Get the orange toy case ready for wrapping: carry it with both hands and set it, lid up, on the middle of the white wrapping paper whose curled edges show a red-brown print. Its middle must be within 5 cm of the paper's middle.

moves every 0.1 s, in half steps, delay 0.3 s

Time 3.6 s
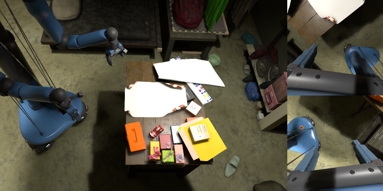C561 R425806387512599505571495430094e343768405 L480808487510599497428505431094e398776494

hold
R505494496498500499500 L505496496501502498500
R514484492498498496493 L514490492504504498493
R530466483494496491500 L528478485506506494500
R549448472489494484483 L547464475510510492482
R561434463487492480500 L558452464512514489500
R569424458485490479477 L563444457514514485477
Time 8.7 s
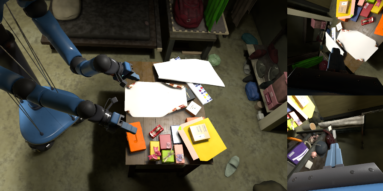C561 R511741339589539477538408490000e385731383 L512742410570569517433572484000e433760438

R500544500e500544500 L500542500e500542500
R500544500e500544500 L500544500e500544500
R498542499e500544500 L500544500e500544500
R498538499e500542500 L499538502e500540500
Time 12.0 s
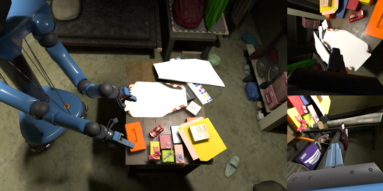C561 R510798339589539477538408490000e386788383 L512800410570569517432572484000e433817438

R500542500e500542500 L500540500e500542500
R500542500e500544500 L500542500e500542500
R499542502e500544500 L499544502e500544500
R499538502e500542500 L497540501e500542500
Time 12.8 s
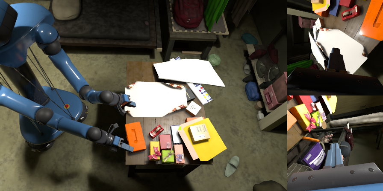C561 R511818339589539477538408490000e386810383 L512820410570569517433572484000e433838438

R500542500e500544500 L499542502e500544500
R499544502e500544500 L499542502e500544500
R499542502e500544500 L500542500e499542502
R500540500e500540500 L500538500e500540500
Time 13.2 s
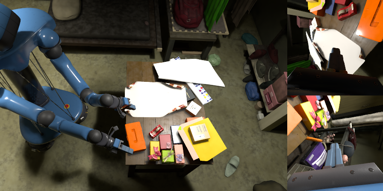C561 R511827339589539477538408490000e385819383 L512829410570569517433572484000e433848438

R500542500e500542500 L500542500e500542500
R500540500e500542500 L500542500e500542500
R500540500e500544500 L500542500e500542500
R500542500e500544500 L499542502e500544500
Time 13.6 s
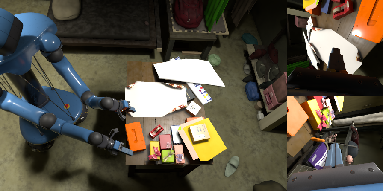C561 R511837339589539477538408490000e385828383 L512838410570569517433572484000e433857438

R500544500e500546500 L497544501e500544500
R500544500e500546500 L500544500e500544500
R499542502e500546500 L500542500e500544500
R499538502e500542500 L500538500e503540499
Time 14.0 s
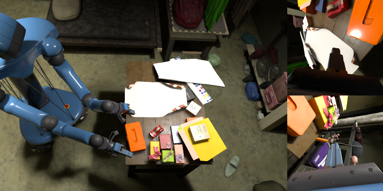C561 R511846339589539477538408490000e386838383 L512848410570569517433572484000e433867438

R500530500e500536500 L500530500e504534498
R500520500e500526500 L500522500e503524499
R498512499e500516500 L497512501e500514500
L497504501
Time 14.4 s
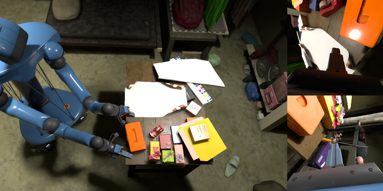C561 R511854339589539477538408490000e386845383 L512856410570569517433572484000e433874438

hold
hold
hold
hold
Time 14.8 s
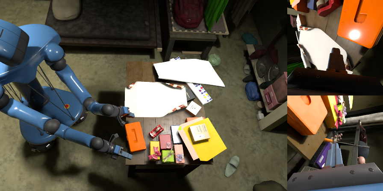C561 R510856339589539477538408490000e386849383 L512858410570569517433572484000e433877438

R501508503 L503510499
R503520507 L504520498
R507538511 L508536495
R510552514 L511548493
R511550516 L511550490
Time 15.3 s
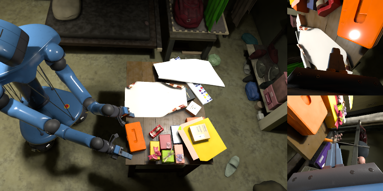C561 R510857339589539477538408490000e386849383 L512859410570569517433572484000e433877438

R509540520 L510542485
R506522520 L507524481
R504508519501500503500 L505508482
R504500519 L503500483
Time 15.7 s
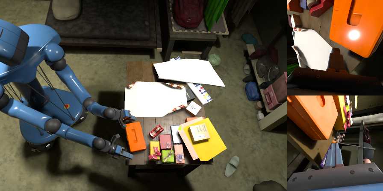C561 R513867342589539477538408490000e386851384 L515868408570569517433572484000e432882440

R504498517500500500500 L502498485
R504490519 L501492484
R505480522 L500480486
R504460524 L496460488
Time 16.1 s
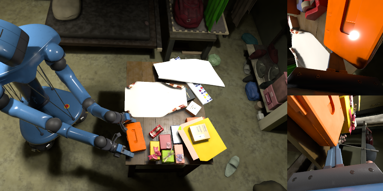C561 R513870345588540476539408490000e386852386 L516872405570569518433572484000e432881439

R503444528 L498444492498506499500
R501440543501494498500 L514440504498516499500
R500446564503490499500 L530444519500524500500
R499464577502488501500 L542462531500530500500
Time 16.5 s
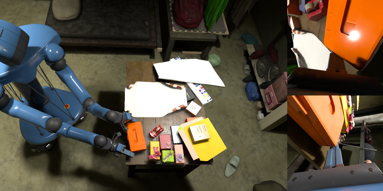C561 R513866345588540475539408490000e387851386 L517868405570569518433572484000e433878438

R500478583500488500500 L545478533499534502500
R498492582500490500500 L542492531500534500500
R500494575501490498500 L537494523498530499500
R502496560 L525496513498522499500
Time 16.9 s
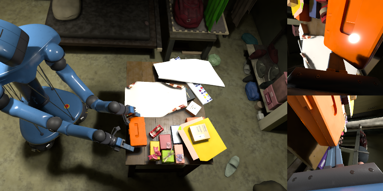C561 R512855355589540480539408492000e387856391 L525857413572570504431572496000e441875445

R503498544503494499500 L512496503498516499500
R502498530 L500498496
L496496491
hold
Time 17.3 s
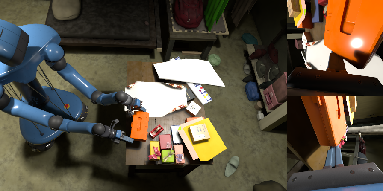C561 R512854365590540483539408494000e387860394 L533856419571570491431572508000e446875452

R504498517500498500500 L493496489
hold
hold
R506496525 L499496494500504500500
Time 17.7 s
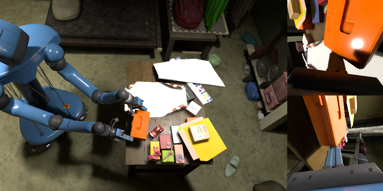C561 R511855366590540484539408494000e387861395 L534857420571570489431572510000e446876453

R510494537503496499500 L504494505500508500500
R511494557506496499500 L515494521500512500500
R514492575508498498500 L524492537498514499500
R519492597509496496500 L535492553498518499500
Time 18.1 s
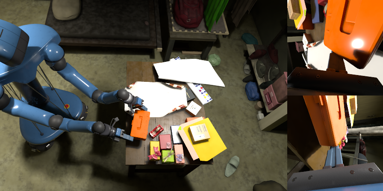C561 R512854368590540485540408494000e387861396 L535856421571570488431572512000e447875455

R522492611512494496500 L544494565500524500500
R523494621512494496500 L546496569500526500500
R521492620510496495500 L548498570498524499500
R523494621511496493500 L548498570498524499500
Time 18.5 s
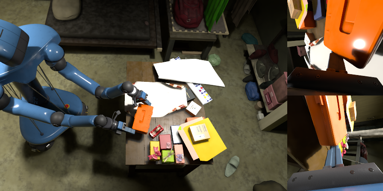C561 R515854385591540488538408488000e389861403 L543855434569570479433572521000e453874466

R524496619511494493500 L547498568500524500500
R524500619511494493500 L546500567500524500500
R524506619511494493500 L544506565498522499500
R524516616510494495500 L540518563498522499500
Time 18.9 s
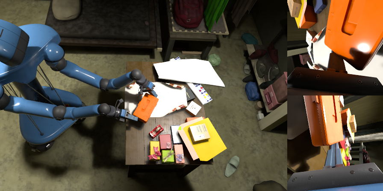C561 R519853407592537491535408482000e390859414 L554856451564570467438572532000e460869481

R523526609509496494500 L536528556500520500500
R518542584507496493500 L526542538500516500500
R512552560 L514552518500510500500
R508546533504496498500 L504548500
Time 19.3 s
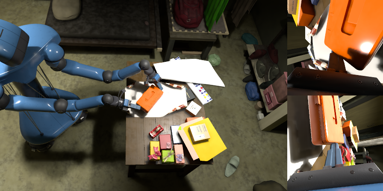C561 R524858429594535494532408476000e391854425 L564860467558570457444572541000e463862493

R503530521 L498536492
R502520515 L493524489
R503512514 L493516489
R503506514 L493508489
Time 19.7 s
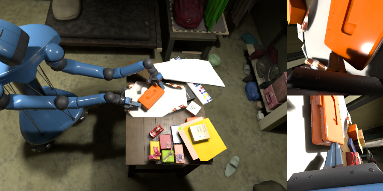C561 R525868435594534495531408475000e391855428 L567870471556570455446572544000e463864496

L492504486
hold
L494504487
hold
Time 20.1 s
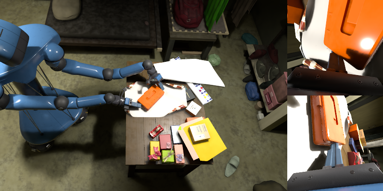C561 R525869435594533495530408475000e390855428 L567872471556570455446572544000e462865496

R503504514 L496504488
R497504508 L500504493
R493502500 L506502502
R489488491 L511488512500500500500
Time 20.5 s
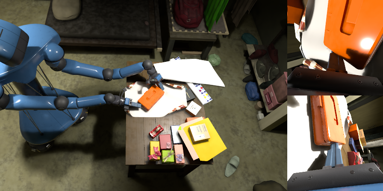C561 R525869434594532495530408475000e390855427 L567872471556570455446572544000e462866496

R486466482500498500540 L514466518501500498540
R482436484500500500540 L507434516501500498540
R479416489500500500540 L495414508500500500540
R461412487500500500540 L473412505500500500540
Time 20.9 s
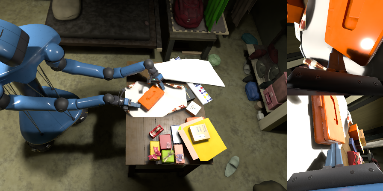C561 R523868433594533497531408475000e389860427 L569870473555570455446572544000e463863497

R440422483500500500540 L454420502500500500540
R430434480500500500540 L445434501500500500540
R432446481500500500540 L446446499500500500540
R449464487500500500535 L460464500500500500540
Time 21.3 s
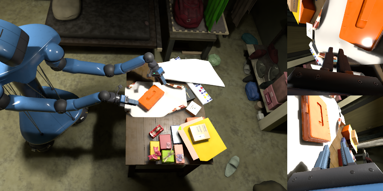C561 R516851430594533497531408475038e388863425 L566853474556570455446572544022e466855498

R469478492 L474478500500500500536
R486490496
hold
L498500499
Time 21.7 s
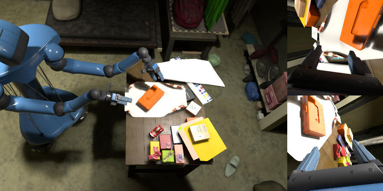C561 R503840427595532497531408475094e385871423 L555842474556569455446572544087e465857498

L498498499
hold
hold
hold
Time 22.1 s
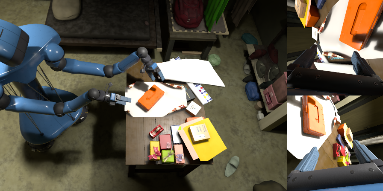C561 R502840427594533497531408475094e385871423 L555842474556569455446572544094e465857498

hold
hold
hold
hold
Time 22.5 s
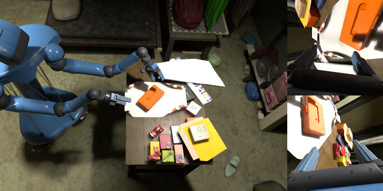C561 R502840427594533497531408475094e385871423 L555842474556570455446572544094e465857498

done
